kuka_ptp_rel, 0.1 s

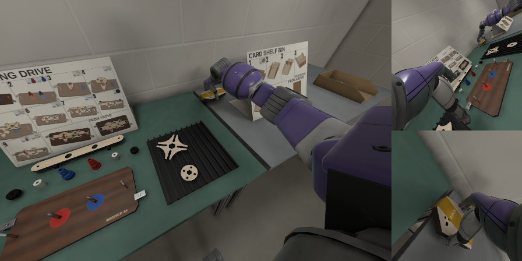R joints 87 49 -48 57 41 -56 1, 665 -501 893, 0 -37 -93, 100 -3 2, 80, tips 15 4 125, 21 101 125, 4 97 125, -13 92 121. L joints 88 110 -66 116 146 -42 -63, 400 358 1033, 24 -24 -94, -67 66 -34, 96, tips 15 10 123, 21 -102 125, 4 -104 125, -13 -104 121. Torso joints 407. Base. Head -34 46. Camera 161 -45 1288, 58 -39 -72, -56 -83 0

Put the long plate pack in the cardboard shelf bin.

R: PTP_REL {A1 -0.56, A2 1.27, A3 0.33, A4 4.71, A5 0.58, A6 -1.94, A7 0.47}
R: GRIP(65.1)
L: PTP_REL {A1 0.00, A2 0.07, A3 0.03, A4 0.12, A5 -0.02, A6 0.05, A7 0.05}
